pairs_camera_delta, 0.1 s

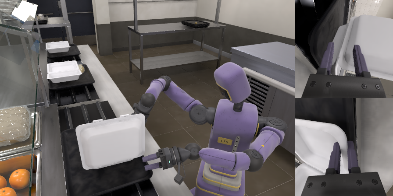R -74 162 995, -44 86 27, 82 26 50, 12. L -2 244 810, -97 24 -3, -20 -85 -49, 34. Camera 680, 0 -88 -47

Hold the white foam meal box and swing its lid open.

R: position x=+0 y=+0 z=+0 rotation rx=+0.1 ry=+0.0 rz=+0.0 grip=-3 | L: position x=+7 y=+9 z=-14 rotation rx=+0.5 ry=-1.0 rz=-2.3 grip=-18
